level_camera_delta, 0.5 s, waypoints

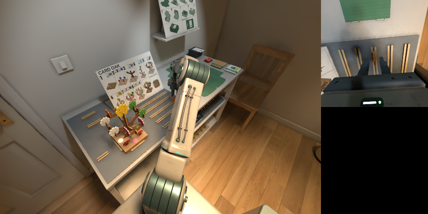R 103 625 752, 1 100 0, 70 -1 -71, 30. Base. Camera 685, 0 70 71, 100 0 0

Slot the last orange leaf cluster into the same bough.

R500515500500500500500
